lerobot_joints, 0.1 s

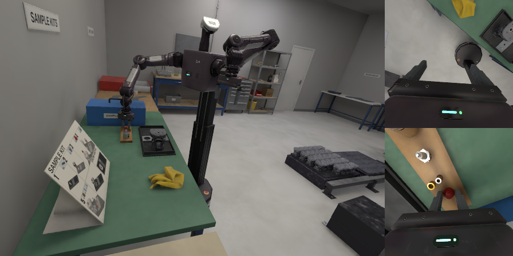R joints 79 44 -125 76 -46 1 -91, 476 -319 35, 0 0 -100, 60 -80 0, 32. L joints 16 133 -11 123 -72 38 119, 332 419 446, 0 0 -100, 0 -100 0, 110. Torso joints 922. Base. Camera 1197 913 661, -72 -58 -38, -66 74 14
{"right_j1.pos": 78.8, "right_j2.pos": 43.5, "right_j3.pos": -125.3, "right_j4.pos": 76.5, "right_j5.pos": -46.4, "right_j6.pos": 1.2, "right_j7.pos": -90.9, "right_grip.pos": 29, "left_j1.pos": 15.7, "left_j2.pos": 132.9, "left_j3.pos": -10.8, "left_j4.pos": 122.9, "left_j5.pos": -71.8, "left_j6.pos": 38.5, "left_j7.pos": 119.1, "left_grip.pos": 100, "t1.pos": 921.7, "forward.pos": 0.0, "left.pos": 0.0, "turn_left.pos": 0.0}

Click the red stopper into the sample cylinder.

{"right_j1.pos": 78.8, "right_j2.pos": 43.5, "right_j3.pos": -125.2, "right_j4.pos": 76.5, "right_j5.pos": -46.4, "right_j6.pos": 1.2, "right_j7.pos": -90.9, "right_grip.pos": 2, "left_j1.pos": 15.7, "left_j2.pos": 132.8, "left_j3.pos": -10.8, "left_j4.pos": 122.9, "left_j5.pos": -71.8, "left_j6.pos": 38.5, "left_j7.pos": 119.1, "left_grip.pos": 100, "t1.pos": 921.6, "forward.pos": 0.1, "left.pos": -0.1, "turn_left.pos": 0.0}
